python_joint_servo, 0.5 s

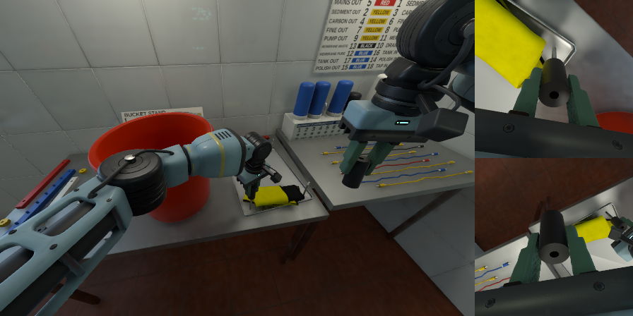R joints 135 51 -83 114 -67 106 -109, 404 -231 404, 0 0 -100, 6 100 0, 29. L joints 107 -6 -98 53 89 -80 94, 562 -55 131, 0 0 -100, -58 82 0, 29. Torso joints 442. Base. Head 0 40. Camera 179 0 614, 77 0 -64, 0 -100 0
right.servo_j([2.348, 0.887, -1.447, 1.997, -1.162, 1.844, -1.897])
right.gripper.move(0.029)
left.servo_j([1.860, -0.101, -1.709, 0.918, 1.562, -1.404, 1.642])
left.gripper.move(0.029)
torso.move(0.442)
base.move(0.000, 0.000, 0.000)
head.move(0.001, 0.697)

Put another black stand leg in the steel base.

right.gripper.move(0.019)
left.servo_j([1.747, -0.145, -1.731, 0.802, 1.499, -1.327, 1.588])
left.gripper.move(0.019)
